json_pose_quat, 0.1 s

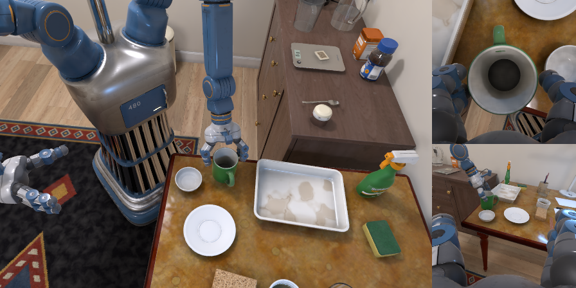R 415 -353 998, 51 85 -12, 86 -51 5, 115, tips 0 -72 116, 15 70 117, -15 70 117. L 545 56 843, 45 -21 -87, -43 -90 0, 85, tips 0 54 117, 15 -53 118, -15 -53 118. Camera 861 -306 1568, -41 42 -81, 65 76 6
{"right": {"position": [0.415, -0.353, 0.998], "rotation": [0.311, -0.641, -0.388, -0.584], "gripper": 0.115, "thumb": [0.000, -0.072, 0.116], "index": [0.015, 0.070, 0.117], "middle": [-0.015, 0.070, 0.117]}, "left": {"position": [0.545, 0.056, 0.843], "rotation": [0.055, 0.943, -0.212, 0.249], "gripper": 0.085, "thumb": [0.000, 0.054, 0.117], "index": [0.015, -0.053, 0.118], "middle": [-0.015, -0.053, 0.118]}}

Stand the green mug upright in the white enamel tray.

{"left": {"position": [0.549, 0.055, 0.835], "rotation": [0.056, 0.943, -0.212, 0.249], "gripper": 0.082, "thumb": [0.000, 0.055, 0.117], "index": [0.015, -0.054, 0.118], "middle": [-0.015, -0.054, 0.118]}}
